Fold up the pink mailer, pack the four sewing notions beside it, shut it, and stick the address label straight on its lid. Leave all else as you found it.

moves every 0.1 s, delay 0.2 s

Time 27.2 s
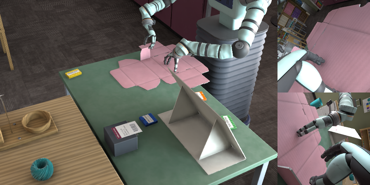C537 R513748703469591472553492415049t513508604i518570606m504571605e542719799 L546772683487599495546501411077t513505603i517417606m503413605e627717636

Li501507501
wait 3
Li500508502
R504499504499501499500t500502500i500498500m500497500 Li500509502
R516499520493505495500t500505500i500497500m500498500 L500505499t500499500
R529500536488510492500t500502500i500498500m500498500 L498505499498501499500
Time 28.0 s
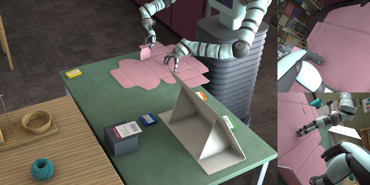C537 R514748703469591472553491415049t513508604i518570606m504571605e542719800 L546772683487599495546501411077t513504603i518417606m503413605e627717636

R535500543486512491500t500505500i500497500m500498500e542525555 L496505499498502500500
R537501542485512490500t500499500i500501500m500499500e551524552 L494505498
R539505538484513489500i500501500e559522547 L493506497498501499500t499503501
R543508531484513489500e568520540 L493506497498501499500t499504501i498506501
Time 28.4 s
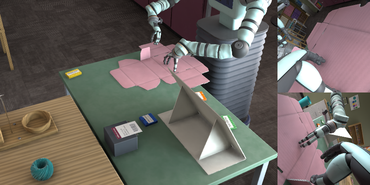C537 R526748718474588460538471412042t513513604i518567606m504568605e559729823 L545772683487599495544502410076t514504603i520418606m503413605e625717637

R547511520483514489500e577520527 L494506497498501499500
R550515511482514488500e583517515 L495506497i497505501
R552517504483514488500 L498505498497500499500i497504501
R553517500483514489500 L499505498i497504500
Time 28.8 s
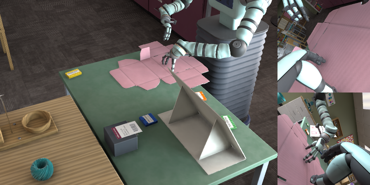C537 R546752729479580443513445418045t513511604i518568606m504568605e592737835 L542772682487599497542502409079t513508604i519419607m503413605e623717638

R552518499483514489500e569496501 Li497503500
R546518500486512490500e571494490 Li498502500
R526510500492507494500e547495488 Li498500500
R508502499e515498494 Li498499499
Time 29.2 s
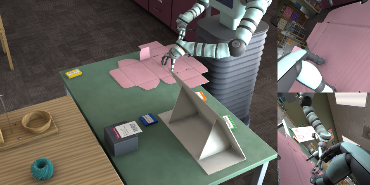C537 R567758729478568430489427432045t513511604i518568606m504568605e616738836 L542772682487599496542502409079t513508604i517420607m503413605e622717638

R500500499500500500500e501500500 Li499498499
Re499500501 Lt500501500i499498499
Li499497499m500501500
Li499496499
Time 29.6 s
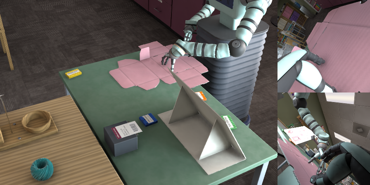C537 R574761729477564427480423439045t513511604i518568606m504568605e628736833 L542772682487599496542501409079t513508604i517419606m503413605e622717638

Li499495499
Li500495498
Li500495498
R498499499
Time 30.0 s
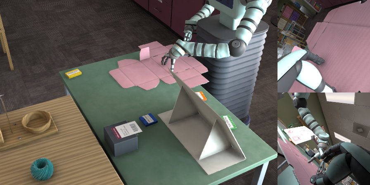C537 R574761729477564427481423439045t513511604i518568606m504568605e628736833 L542772682487599495542501409081t512508604i517416606m503413605e622717638

Li500494498
hold
Li501494498m500502501
Li501495498
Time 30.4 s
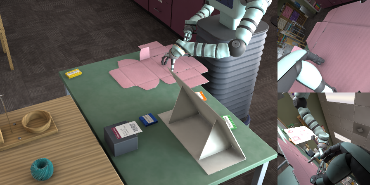C537 R573761729477564427481423439045t513511604i518568606m504568605e627737833 L542772682487599495542501409081t513508604i517415606m504413605e622717638

Re493500506 Lt500499500
Re481498513
Re475497515
Re478497513 Li501497499m499502502
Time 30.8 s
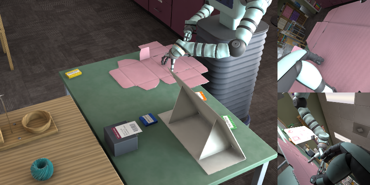C537 R573761729477564427481423439045t513511604i518568606m504568605e623736835 L542772682487599495542501409081t513508604i517413605m504413605e622717638

R502509501500499500500e493500503
R505524503500496500500e511504491
R502528496500496500500e509509483
R493521482e492514479 Lt500498500i500501500m498502501
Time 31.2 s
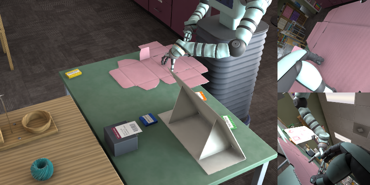C537 R574763729477564427481424438045t513511604i518568606m504568605e619736838 L542772682487599495542501409081t513508604i518412605m504413605e622717638

R489505478503502499500 Lt501498500
R492488485508507497500 Lt501498500i500501500
R494478493511511496500e421489524 Lt501498500
R492478496511513496500e418487512 Lt501497500
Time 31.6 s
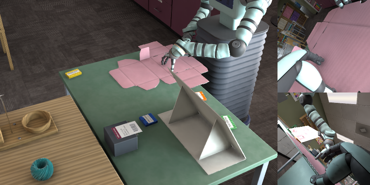C537 R572771723479565427482424437045t513510604i518568606m504568605e617740831 L542772682487599495542502409081t512507604i518414605m503413605e622717638

R490483496512513494500t499504500 Lt501496500
R490485494513512494500
R489486491513512494500t498506500 Li501497499m501501500
R487487490512512493500t498508500 Lt502498501i502498499
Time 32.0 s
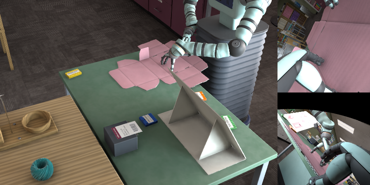C537 R568763721472580446462439430049t514506604i518568606m504568605e584737834 L542772682487599495542501409079t513506603i517415605m502414606e622716638

R484488489511512492500t499510501 Lm502501500
R482490488510512493500t499511501 Li503498499
R479491487508511494500t500511500 Lm502501500
R476492485506509495500t500510500e488505469 Li503497498m502501500
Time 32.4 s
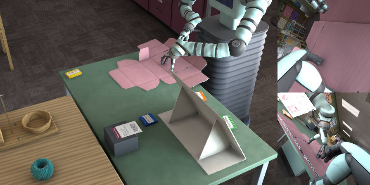C537 R563759719473589464446455429050t512505604i518568606m504568605e579739825 L542772682487599495543501410079t512506604i516415605m502414605e622716638

R474495483504506496500t500510500e479498474 Lt502498500i502497498
R473500483503502497500e468490479 Lt502498500i502497498m503501501
R473507484503500497500t502511499e473490484 Li502497498
R474513484503500497500 Li502496497
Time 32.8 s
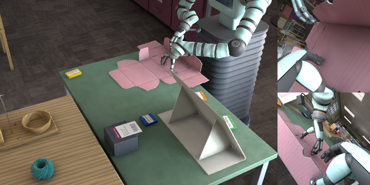C537 R554757714477594476433467433047t511508605i518568606m504568605e572741812 L541772682487599494543500410079t513505604i518414605m503413605e622716638

R481512488t501511499 Li502495497
R491505495500500499500t501509499
R503498502499500501500 Lt501499500i500499500
R515489509497500503500 Li498503502
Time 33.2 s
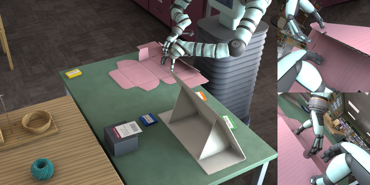C537 R544762708480596481432472432046t512510605i518568606m504568605e563737806 L541772681487599494543500410080t513505604i519412604m503413605e622716638

R525486514495499504500
R531490517495496505500
R530497520494493505500t500502500
R523502523493490505500t500499500
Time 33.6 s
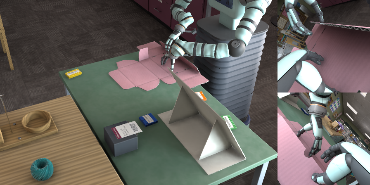C537 R550758712478595478433469433039t513517604i518568606m504568605e566738810 L541772681487599495543501410080t514505603i518412604m504413605e622716638

R511503527493486505500t500495500e507482549 Li500501501
R497502532493484504500t500493500e496469554
R488501534493484503500t500494501 Li500502501
R486501534492483503500
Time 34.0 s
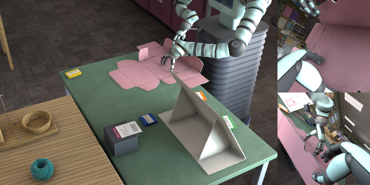C537 R559758723475590464449456426039t513516604i518568606m504568605e570731833 L541772681487599495543501410080t513505603i518413605m504413605e622716638

R485501534492483503500e496457540
R486500534492483503500t500499500e505465533
R490501526495487503500e511480522
R496501513498494501500
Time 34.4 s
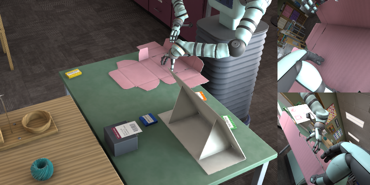C537 R553759736481585451468447422044t513511605i518568606m504568605e568717848 L541772682487599495543501410080t513506603i518413605m504413605e622716638

hold
R500499499500500500500
hold
hold
